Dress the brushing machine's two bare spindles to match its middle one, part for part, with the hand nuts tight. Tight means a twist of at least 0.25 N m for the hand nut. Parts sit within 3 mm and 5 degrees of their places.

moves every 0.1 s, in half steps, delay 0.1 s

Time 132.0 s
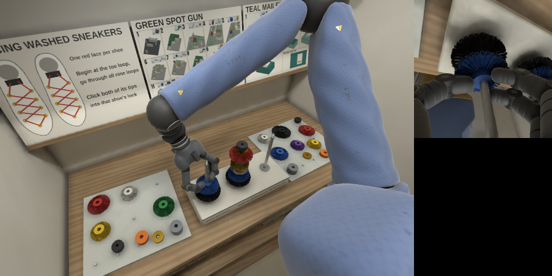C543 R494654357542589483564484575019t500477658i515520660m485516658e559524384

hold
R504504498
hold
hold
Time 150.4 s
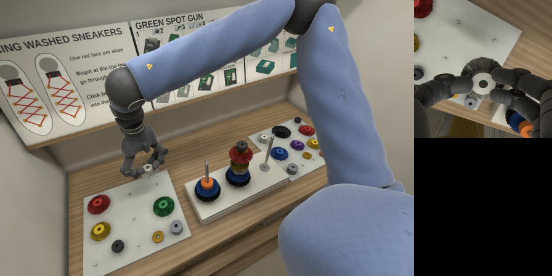C543 R446637361499600501569500573022t500476658i515520660m485520660e551524381

R588444490e590472491
R590448491e591476489
R593450490498500496500e592480488
R595454490e595486487
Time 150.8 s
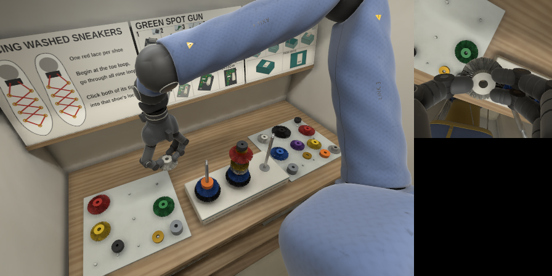C543 R465625360498600501569500573022t500476658i515520660m485520660e572518380

R595460490e596490488
R594470489e594494489
R590482491e587500492
R573496493e568506497
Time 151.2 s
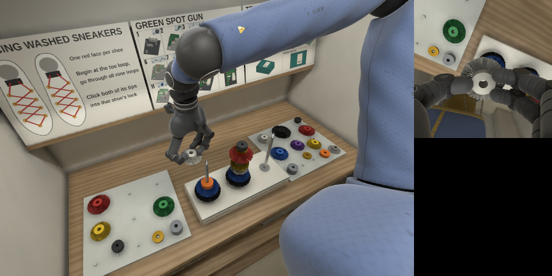C543 R485617358499600501569500573022t500476658i515520660m485520660e594516378

R551504495e546508501
R525506496e521504500
hold
hold
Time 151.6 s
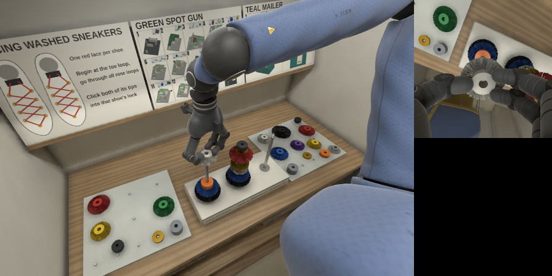C543 R495618357499600500569500573022t500476658i515520660m485520660e605518378

hold
hold
hold
hold
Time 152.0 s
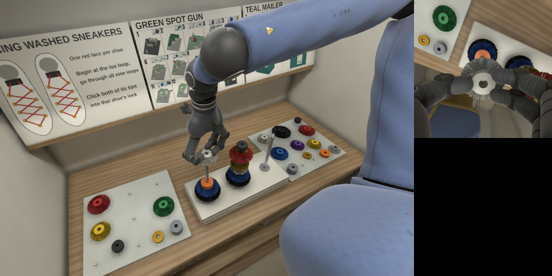C543 R495618357500600500569500573022t500476658i515520660m485520660e605517378

hold
hold
R497508498503500499500
R495514497505500498500
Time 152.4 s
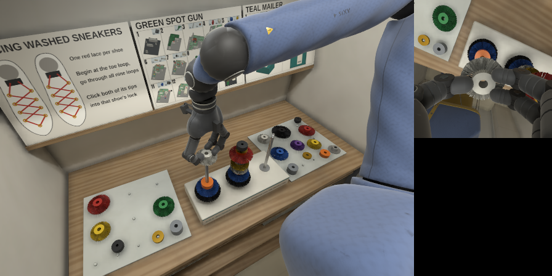C543 R495618357500600500569500573022t500476658i515520660m485520660e605517378

R498518496
R499522497
R500530500
R500536500
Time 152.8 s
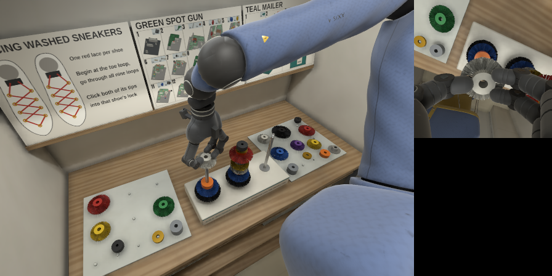C543 R494622357501600503569498573022t500476658i515520660m485520660e602518378

R501544498e488512516
R499550497e486514517
R499568497e478522527
R498582499e473532535
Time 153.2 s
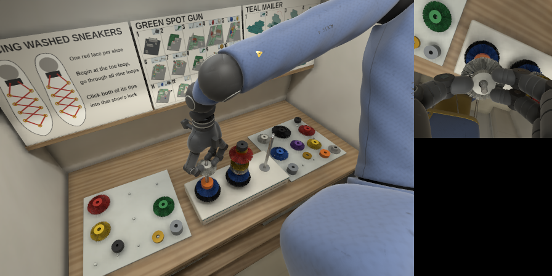C543 R494632357501600503569498573022t500476658i515520660m485521660e599520382

R500574500e473530531
R500558500
R499538497
R499524497
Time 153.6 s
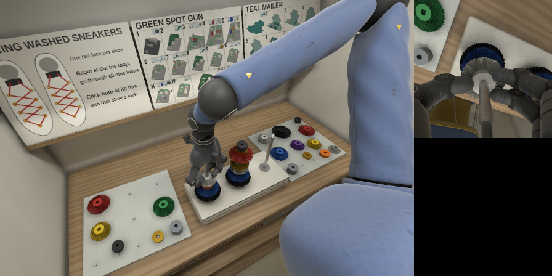C543 R494647357501600502569498573022t500476658i515520660m485521660e594526389

hold
hold
R500500500
hold
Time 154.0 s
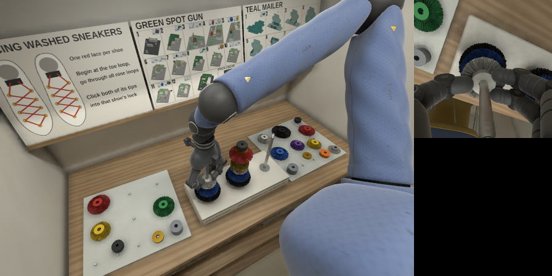C543 R494649357501600502569498573022t500476658i515520660m485521660e593528390

R498500499501500498500t500503499i500495498m500495498
R498498499t500501500i500498500m500498500
Rt500499500i500501500m500501500
R501498498t500498500i500502500m500502500
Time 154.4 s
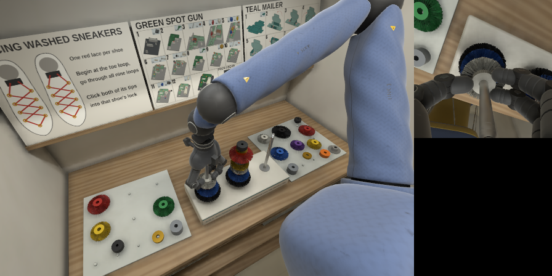C543 R494649357501600503569497573023t500476658i515520660m485521660e592528390

Rt500497500i500504500m500504500
Rt500495500i500505500m500505500
R498500499t500495500i500507500m500507500
hold
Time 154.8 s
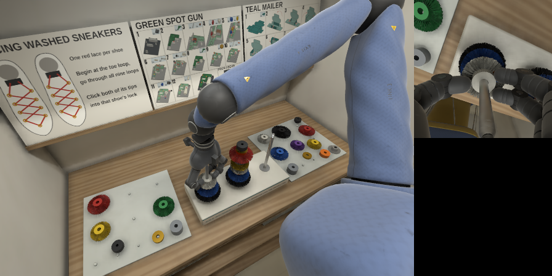C543 R494648357501600503569497573031t500471658i515525660m485525660e593527390

hold
hold
R486492508
R465484517
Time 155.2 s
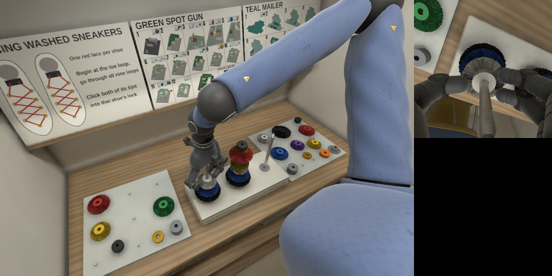C543 R494648357501600503569497573038t500469658i515529660m485529660e592527390

R440488517e451490493
R419496514e427490491
R407506502e409496494
R402516491e402502495
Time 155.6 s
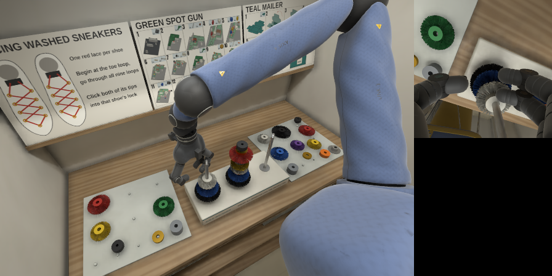C543 R480646361502600502569497573038t500469658i515529660m485529660e582526389

R402522479e398506493
R406526472501500503500e401510492
R407526466e404512492
R410528461e406516488
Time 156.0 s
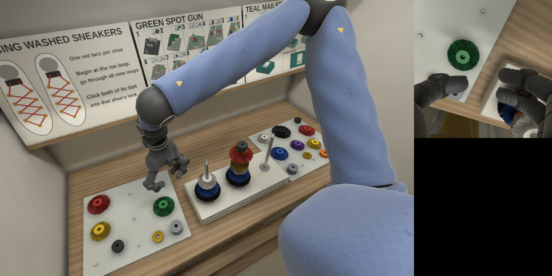C543 R461650357502600502569497573038t500469658i515529660m485529660e560527386

R412530457499500502500e408520485
R414532456e409522483
R414532456e411522479
R415532452500500504500e414524477
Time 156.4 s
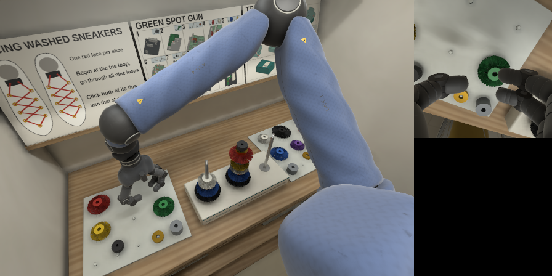C543 R439657347502600501569498573038t500469658i515529660m485529660e538531382

R415532452e415526475
R416532453e416528471
R416530453499500502500e417528467
R416530453e421528465
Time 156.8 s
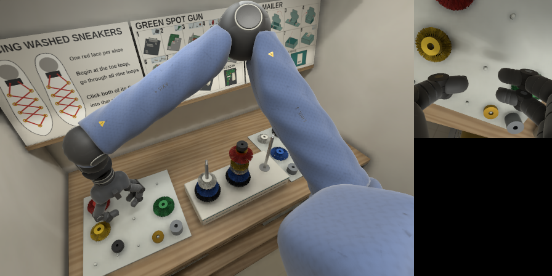C543 R421664336501600501569499573038t500469658i515529660m485529660e518536376

R419528456e427528463
R425526462500498504500e433528464
R438518472
R454512481
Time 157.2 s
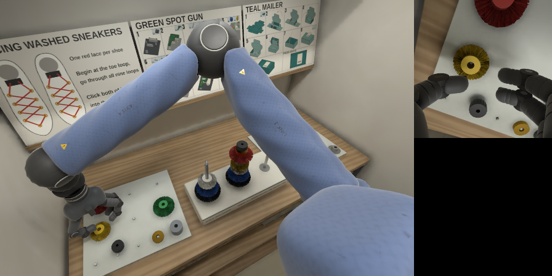C543 R403669327501600500568499573038t500469658i515529660m485529660e501542367

R476506489
R495502497
hold
hold
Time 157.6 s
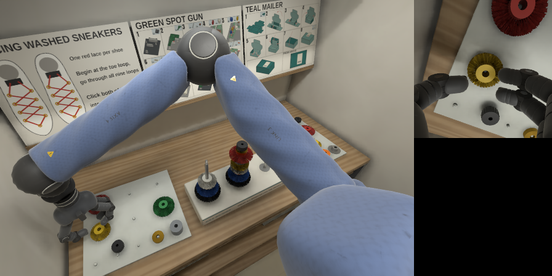C543 R399671325500600500568500573038t500469658i515529660m485529660e496545363

hold
hold
R504498500
R506498501
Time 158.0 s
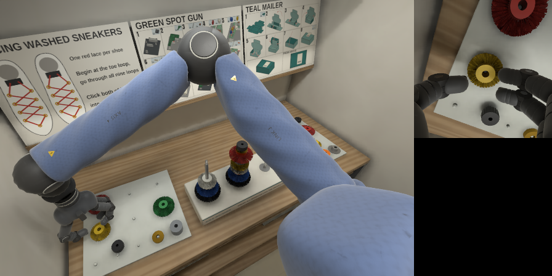C543 R399671325500600500568500573038t500469658i515529660m485529660e496545363

hold
hold
hold
R503516499
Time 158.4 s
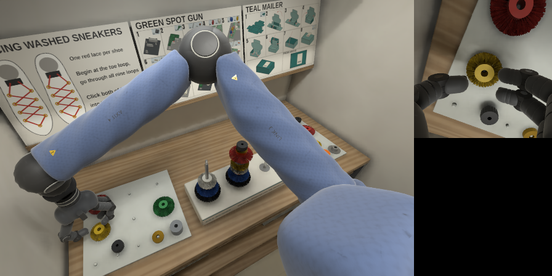C543 R399670325499600500568500573038t500469658i515529660m485529660e497544364

R503532502
R503538502
R503532502
R503526499500500500500
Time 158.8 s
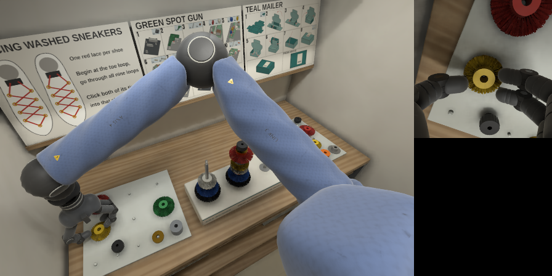C543 R399677326500600500568500573038t500469658i515529660m485529660e495548365

R503518499
hold
hold
Rt500501500
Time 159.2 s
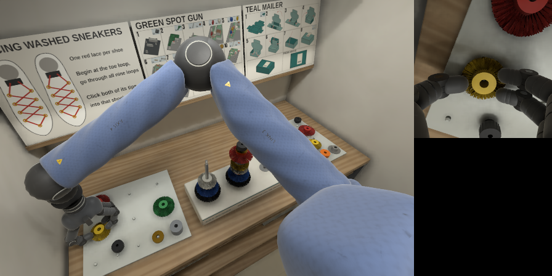C543 R399680326500600500568500573038t500469658i515529660m485529660e494550366

hold
Rt500506501i500496500m500496500
Ri500495500m500495500
Rt500504500i500495500m500495500
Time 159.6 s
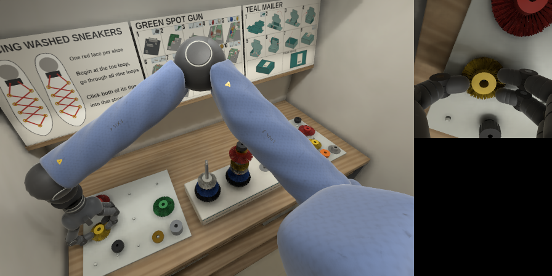C543 R399680326500600500568500573033t500472659i515527660m485528660e494550366

Rt500503500i500495500m500495500
Ri500495500m500495500
Rt500502500i500495500m500495500
Rt500498500i500500499m500495500
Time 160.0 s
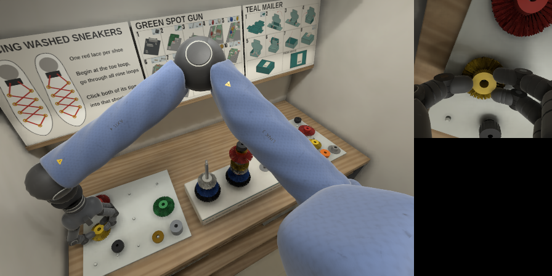C543 R399680326500600500568500573024t500475659i515522660m485522660e494550366

Rt500500499i500499499m500499499
Rt500503498i500498498m500498498
Rt500506497i500496498m500498498
Rt500504498i500497499m500498499
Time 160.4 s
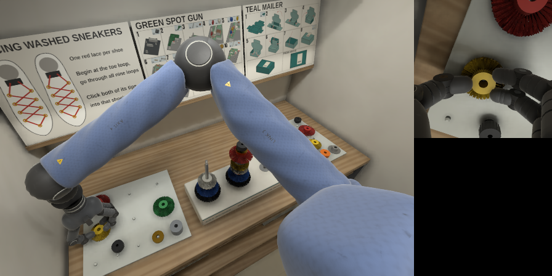C543 R399680326500600500568500573023t500475658i515521659m485521660e494550366

Rt500504499i500496499m500497499
hold
hold
R504482500
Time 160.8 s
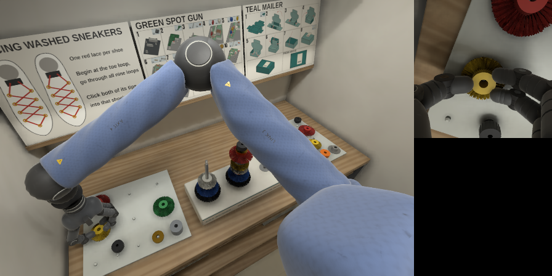C543 R399680326500600500568500573023t500476658i515521660m485521660e494550366

R510462503i500495499m500496499
R524438507
R538424510i500495498
R553418516t500505498m500496498
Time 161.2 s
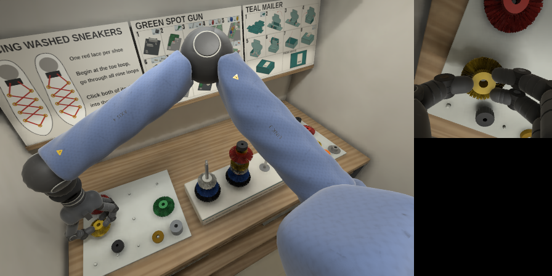C543 R403670327499600500568500573022t500476658i515521660m485520660e498545366

R567420520i500495497e574444512
R575424522e582444514
R579428524499502497500
R582434526
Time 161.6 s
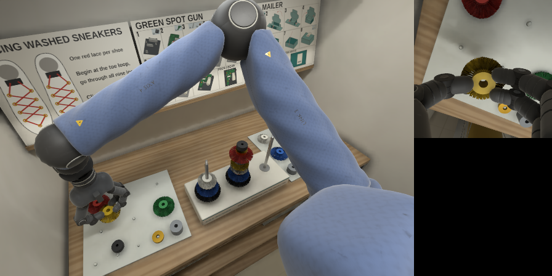C543 R417653331499600500568500573022t500476658i515521660m485520660e514533369

R586436526
R588438527
R588442527
R590446528e597468511
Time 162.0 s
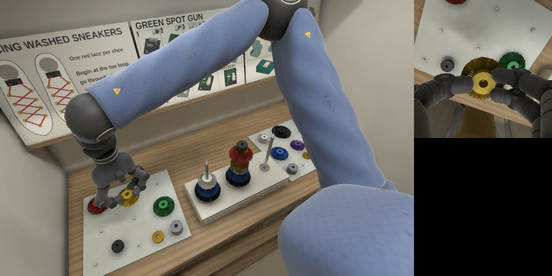C543 R435639337499600500569500573022t500476658i515521660m485520660e534525374

R592448529e600470506
R593452527e602474507
R594454528e602480507
R596456529e603484505
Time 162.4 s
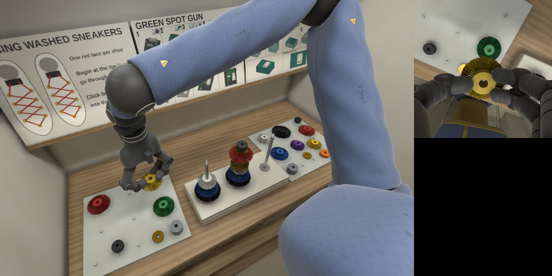C543 R454628344499600500569500573022t500476658i515521660m485520660e557519377

R596460529e605488502
R596464529499500497500e606490500
R598468530e604494499
R596476529499500497500e601502500
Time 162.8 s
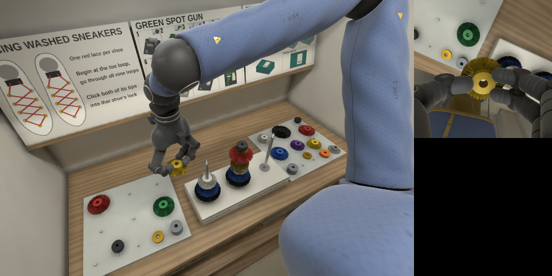C543 R475620351499600500569501573022t500476658i515521660m485520660e580517379

R590484528e592508499
R573496521e572508499
R554506514e547508502
R527508509e522504501
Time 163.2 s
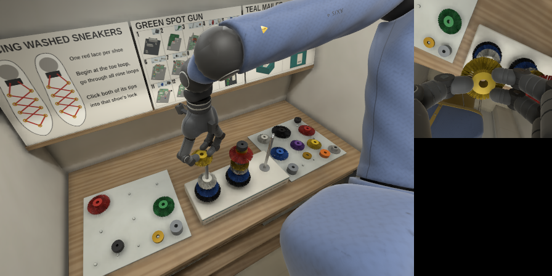C543 R493617356499600500569501573022t500476658i515521660m485520660e601518380

hold
hold
hold
hold
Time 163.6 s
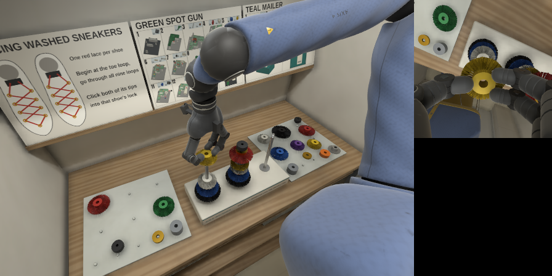C543 R495618357500600500569500573022t500476658i515521660m485520660e604519380

hold
R498500499
R497502498
R497502498
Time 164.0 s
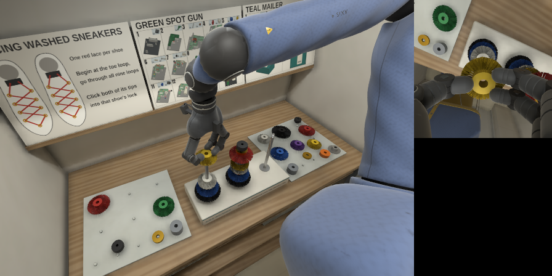C543 R495618357500600500569500573022t500476658i515521660m485520660e604519380

hold
hold
R501504498503500499500t500505499i500494497m500495498
R501510498506500497500
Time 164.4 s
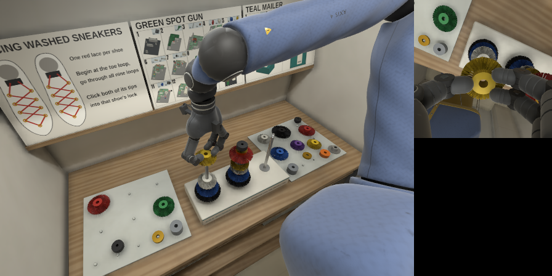C543 R494618357500600500569500573022t500476658i515521660m485520660e603519380

R501518498
R499522497
R501530498
R501536498
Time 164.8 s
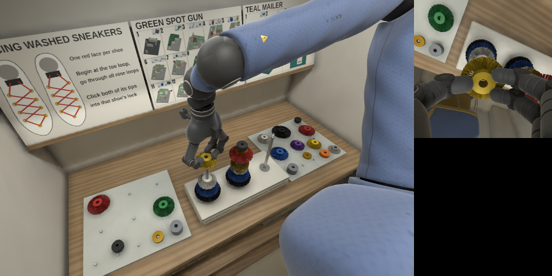C543 R495622357501600503569497573022t500476659i515520660m485520660e601519380

R501542498
R498550499e489516519
R498568499e482522524
R501578498e478530531
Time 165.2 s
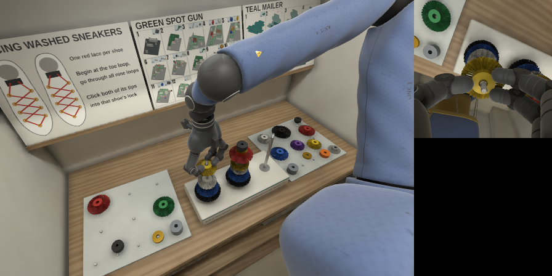C543 R494632357502600503569497573022t500476659i515520660m485520660e599522384

R501556498e484522523
R500524500
R499510497
R501514498
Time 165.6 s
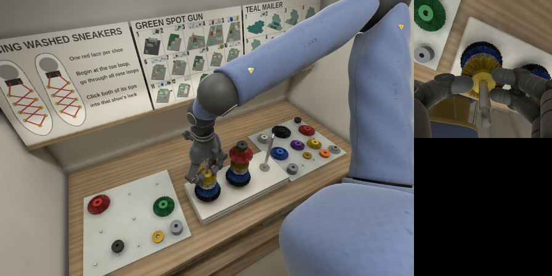C543 R495642357502600503569497573022t500476659i515520660m485520660e595526389

hold
R501504498
R499502497
hold
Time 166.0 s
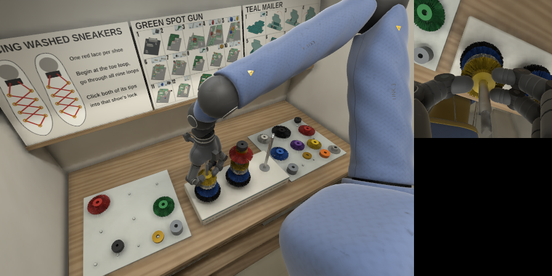C543 R495644357501600503569497573022t500476659i515520660m485520660e595527390

Rt500504498i500495497m500497498
R501498498t500501499i500498499m500499499
Rt500499500i500501500m500501500
R500498500t500498500i500502500m500502500
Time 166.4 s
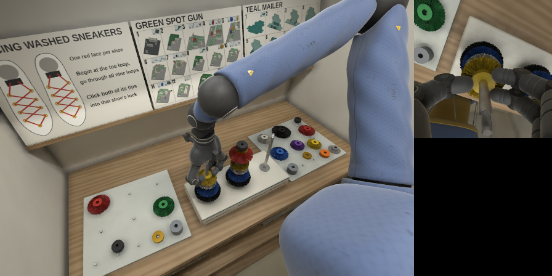C543 R495643357501600503569497573023t500475659i515521660m485520660e594527390

Rt500497500i500504500m500504500
Rt500495500i500505500m500505500
Rt500490501i500511500m500512500
Rt500492501m500510500
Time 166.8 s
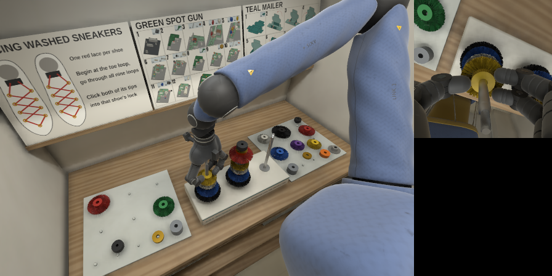C543 R495643357501600503569497573031t500471659i515525660m485524660e595527390

Rt500495500
R497500498t500499499
R480494503
R459486507
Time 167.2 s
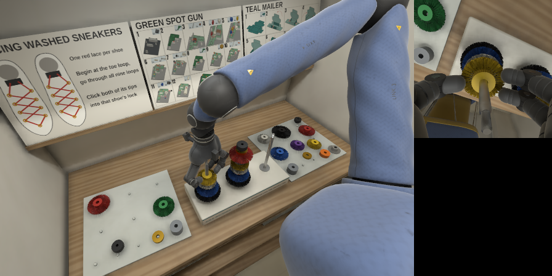C543 R494643357501600503569497573046t500465659i515533660m485533660e594527390

R434478507
R418476499e426480481
R413492479e414482481
R420516455e407494489
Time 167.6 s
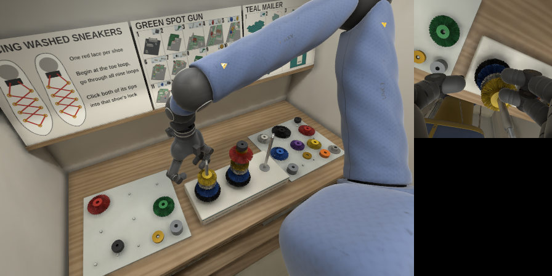C543 R479638358502600503569497573046t500465659i515533660m485533660e583524387

R440544439e414510502
R463564431498500503500e427524512
R480576429e437532517
R490580432496500502500e441534519
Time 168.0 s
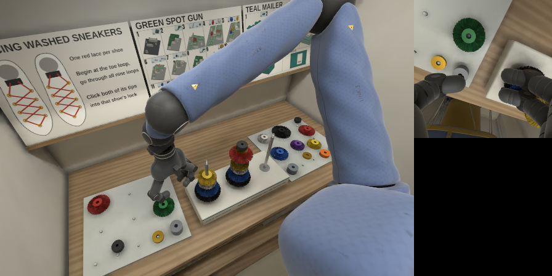C543 R468649344501600502569497573046t500465659i515533660m485533660e564525386

R497580436496500502500e442536518
R500574443e446536518
R503562454e455532514
R503546467e466524508
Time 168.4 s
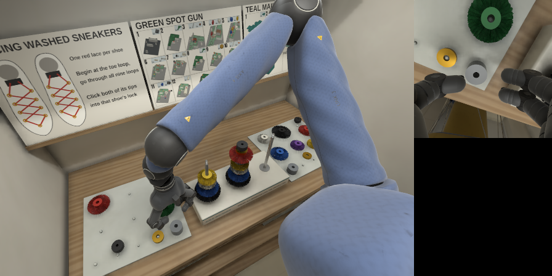C543 R467665331501600501569499573046t500465659i515533660m485533660e550532389

R503526483e485512506
Re498504503
hold
hold
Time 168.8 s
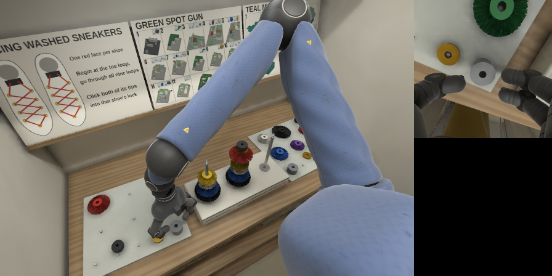C543 R467670328500600500569500573046t500465659i515533660m485533660e545536389

hold
hold
hold
hold
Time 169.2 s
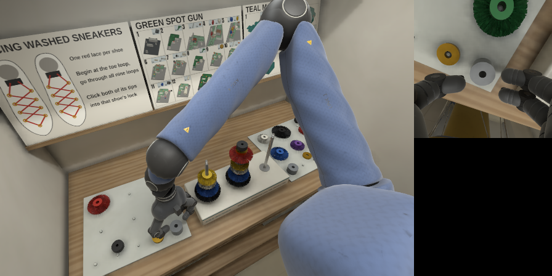C543 R467670328500600500569500573046t500465659i515533660m485533660e545536390

hold
R501518498
R499534497
R499540497
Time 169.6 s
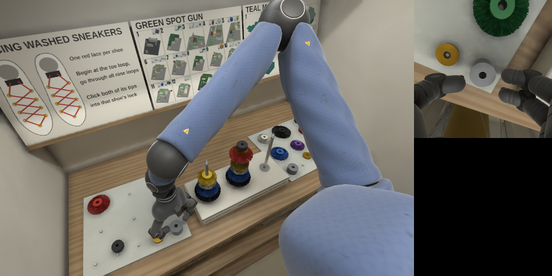C543 R467672328500600500569500573046t500465659i515533660m485533660e544536390

R501536498
R501526498499500502500
R501518498
Re497498498
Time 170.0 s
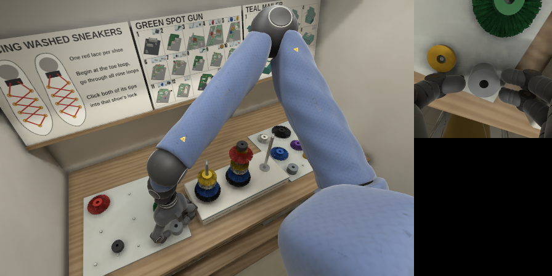C543 R467679328500600500569500573046t500465659i515533660m485533660e540541392

hold
hold
hold
Rt500503500i500496500m500496500
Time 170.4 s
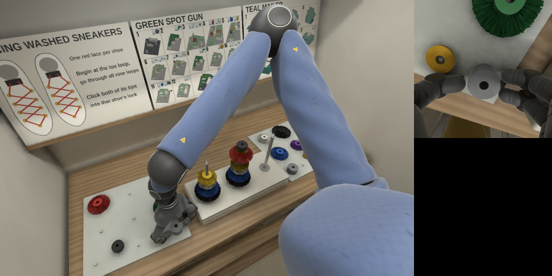C543 R467679328500600500569500573046t500465659i515533660m485533660e539541392

Rt500504500i500495500m500495500
Rt500503500i500495500m500495500
Rt500506500i500495500m500495500
Ri500495500m500495500
